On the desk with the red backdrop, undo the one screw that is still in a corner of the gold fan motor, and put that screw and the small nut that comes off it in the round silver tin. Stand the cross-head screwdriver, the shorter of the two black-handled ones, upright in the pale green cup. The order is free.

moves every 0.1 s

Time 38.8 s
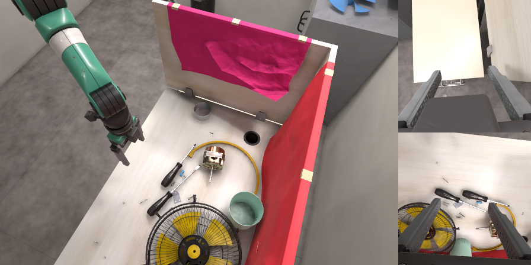C559 R446673336500600500539500592080e419568369 L474672487544588481461500408080e394598521

hold
R502500497498499500500
R509501485491495498500
R524499465479487495500
R543491445466478491500e500521520
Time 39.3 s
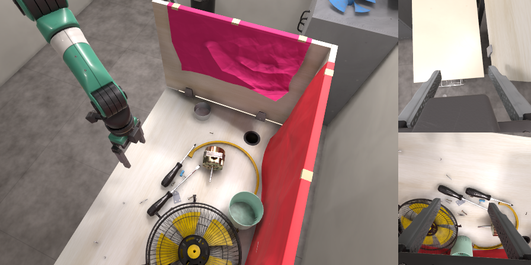C559 R448673332501600493536506593080e419569370 L474672487544588481461500408080e394598521

R563478434455470488500e499529528
R576463437450466486500e496532533
R578453451452467486500e496529531
R566454469461472489500e496524525
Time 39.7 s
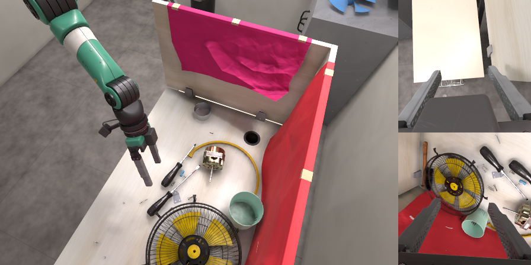C559 R467665314522586453510546588080e419577378 L474672487544588481461500408080e394597521

R545466484474481492500
hold
hold
hold
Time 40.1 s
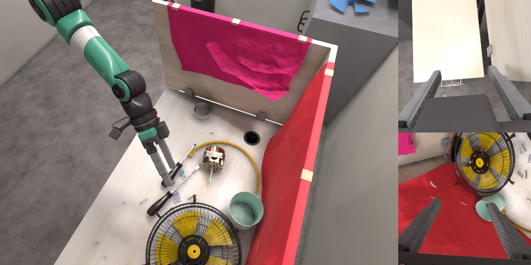C559 R478657310535572441500564577080e418580382 L474672487544588481461500408080e394597521

hold
hold
R501499500499499500470 L502499501501501499460
R508496501494494500500 L515495505506505492460
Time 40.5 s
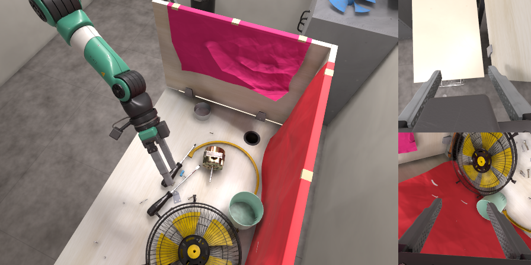C559 R478656310536571440499564576069e418581383 L474672487544588481460500408072e394597521

R516490504487488500500 L532488510513510483460
R529483511478479499500 L552477514522518472463
R539475519471471498500 L567464514530525463500
R547468530467465497500 L572452507535530458500
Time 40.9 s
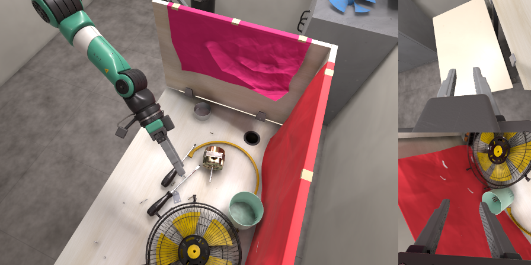C559 R486651312550558435486579559050e416584386 L489665490564576489449532420028e396598520

R551463540466462497500 L571443499539533455500
R552460550466461496500 L564436486541535455500
R551458559467461495500 L556432476543536456500
R547456567468460494500 L546430465543536457500
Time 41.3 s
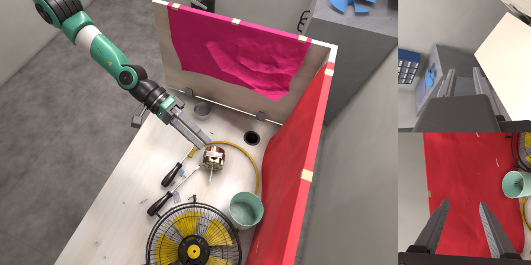C559 R502640327576534444473594520050e412589393 L508646487588545487454580462028e400599518

R544454574469460493500 L538431456544536458500
R539453580470460493500 L529434449544536458500
R534453585471460492500 L521438443545535459500
R528454588471461492500 L513444440545534460500
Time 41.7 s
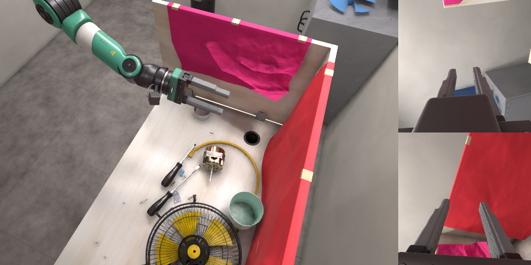C559 R514626350595514472480596479050e409593398 L517627472593515466490598516028e405601516

R522456590471461492500 L507450439545532460500
R515458592470461493500 L502458438546532461500
R509460594470461493500 L498464439547531461500
R501464595469460494500 L496473442549531461500
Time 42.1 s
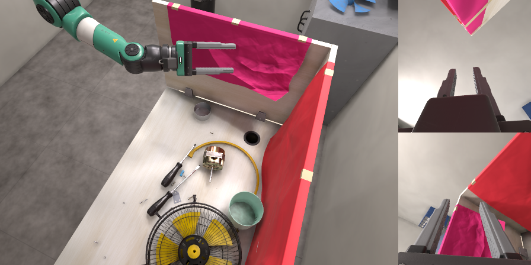C559 R519613378600504509501585447050e407595401 L518614453581502441538574555028e412602513

R494470596468460494500 L494480446550530461500
R487476594467460495500 L496488452551529462500
R481482591465461496500 L498494459551528462500
R475488586464461497500 L502499468552527463500
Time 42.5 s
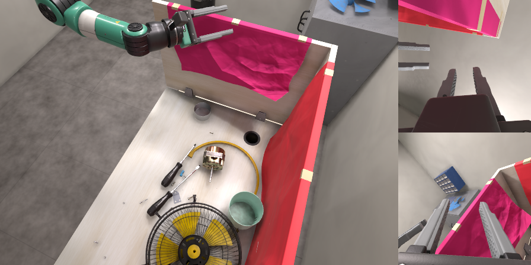C559 R516606406589510545530562427050e407595404 L517609439561510422576518562028e421602509

R470495581462462497500 L507502478554526464500
R465501574460462498500 L514503489555524465500
R461507566458463499500 L521502500557522466500
R457511556456464500500 L528498514558520468500
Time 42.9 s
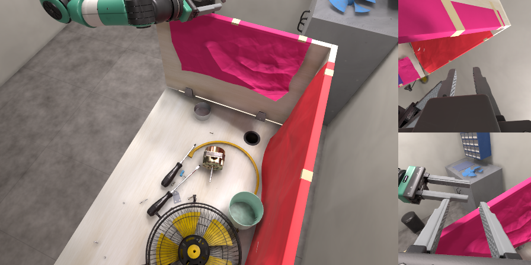C559 R506606428567532567560529426050e408595407 L521610434549535420584458534028e433600505

R455514545455466501500 L533493525559517470500
R460512531461472501500 L532489530551512476500
R469509518470479502500 L527488529540508482500
R481505508481487501500 L517491521525504490500
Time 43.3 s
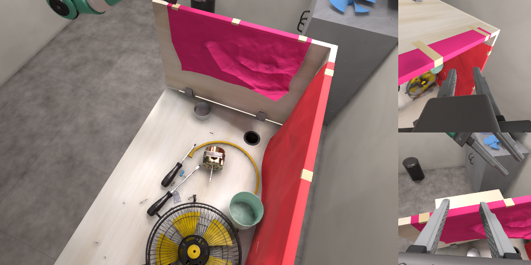C559 R494610438547560565580503439050e410595410 L530607442552559438572430493028e446596500

L509495512
hold
hold
hold
hold
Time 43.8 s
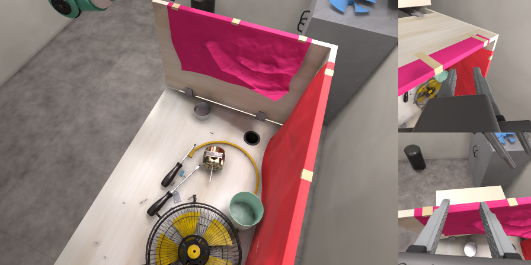C559 R492610439544564563582500443050e412594411 L531606444553562443570429487028e449595499

B500498500
B501493500
B502484500
B504473500
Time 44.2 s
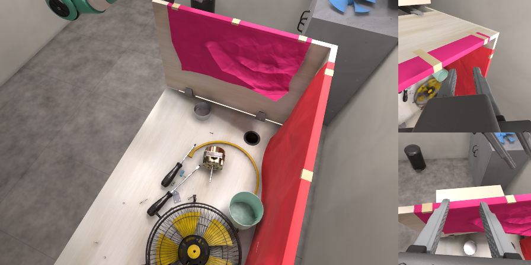C559 R491610435544564563582500443050e411594408 L530606441553562443570429487028e448595496

L500500499 B505463500
B506455500
B506448500
B507441500
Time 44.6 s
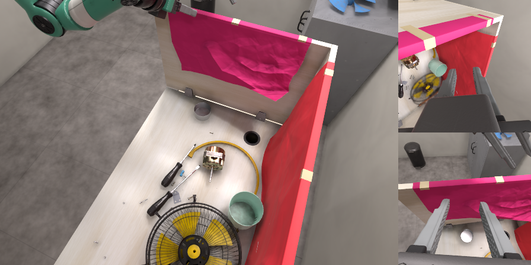C559 R486610417544564563582500443050e406594392 L525606423553562442570429487028e443595480

B508435500
B509431500
B510428500
B510426499
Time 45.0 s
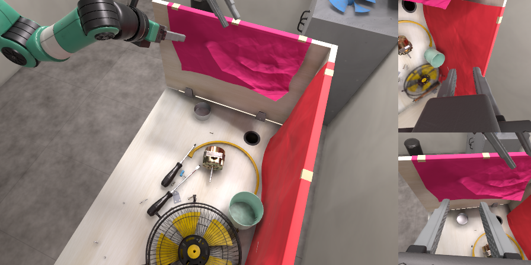C559 R479610389544564563582500443050e399594365 L518606395553562442570429487028e436595453

B510426499
B509427500
B509429500
B508432500
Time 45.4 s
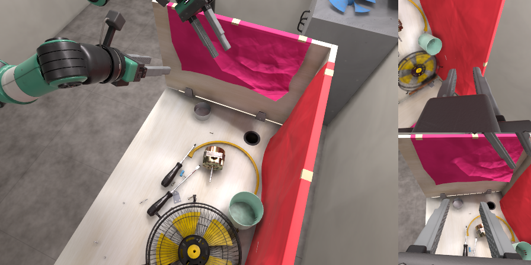C559 R470610361544564563582500443050e391594336 L509606366553562442570429487028e428595425

B508437500
R500500501 B507444500
B507451500
B505458500
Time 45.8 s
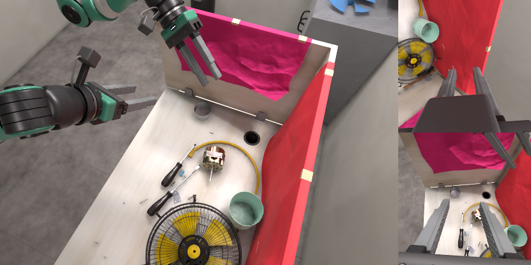C559 R464610339544564563582500443050e384594314 L503606345553562442570429487028e421595402

B503467500
B501476500
B500487500
hold
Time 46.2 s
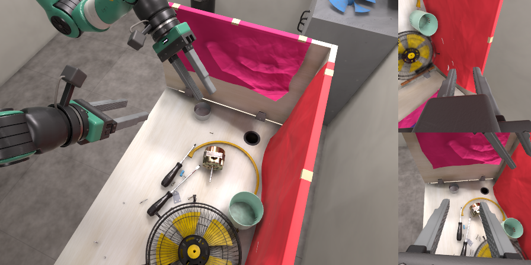C559 R461610331544564563582500443050e381594304 L500606337553562442570429487028e418595392

hold
hold
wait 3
R500502500 L500502500
R500506500e500506500 L500506500e500506500
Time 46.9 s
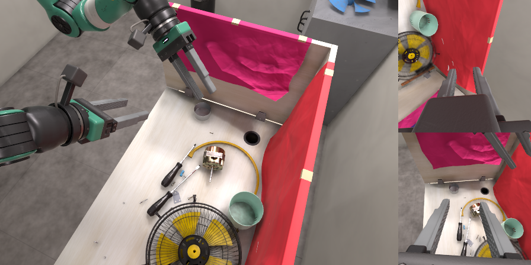C559 R461610332544564563582500443050e381594304 L500606337553562442570429487028e418595392

R500511500e500511500 L500511500e500511500
R500515500e500516500 L500515500e500516500
R500519500e500520500 L500519500e501520500
R500523500e500524500 L500523500e500524500
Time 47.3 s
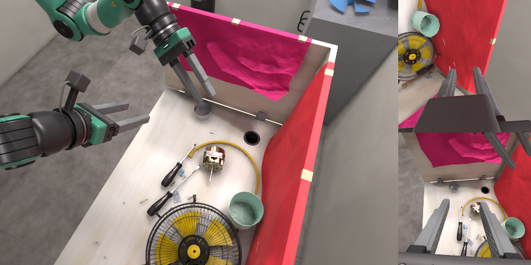C559 R461614331544564563582500443050e380598304 L500610337553562442570429487028e418598392

R500528500e500528500 L500528500e500528500
R500533500e499530500 L500532500e499530500
R500536500e498531500 L500536500e498531501
R500535500e498531500 L500534500e498531501
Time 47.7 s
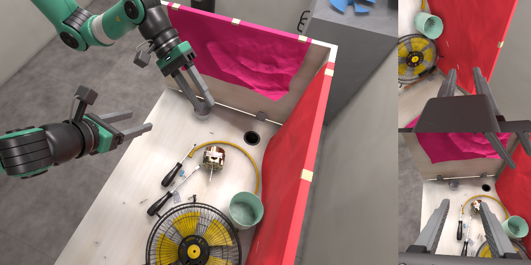C559 R461623331544564563582500443050e380606304 L500619337553562442570429487028e417607392

R500533500e499531500 L500533500e498531501
R500531500e500531500 L500531500e500531500
R500531500e500531500 L500532500e500531500
R500531500e500531500 L500532500e500531500
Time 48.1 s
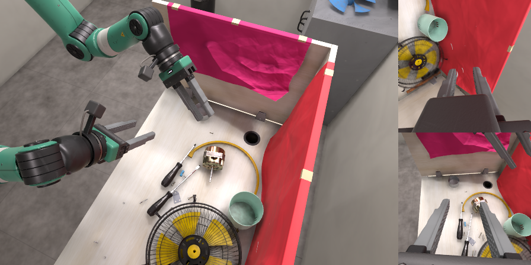C559 R461632332544564563582500443050e380616304 L500628337553562442570429487028e417616392

R500530500e500531500 L500530500e500530500
R500530500e500530500 L500530500e500530500
R500529500e500530500 L500529500e500530500
R500530500e500530500 L500530500e500530500
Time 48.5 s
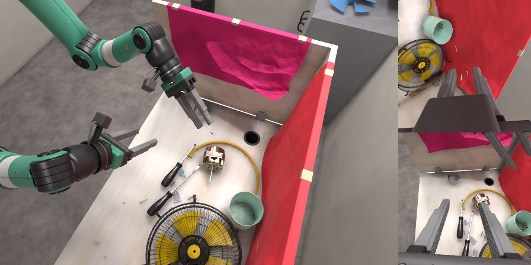C559 R461642332544564563582500443050e380625304 L500638337553562442570429487028e417625392

R500530500e500530500 L500530500e500530500
R500529500e500530500 L500529500e500530500
R500530500e500530500 L500530500e500530500
R500530500e500530500 L500530500e500530500
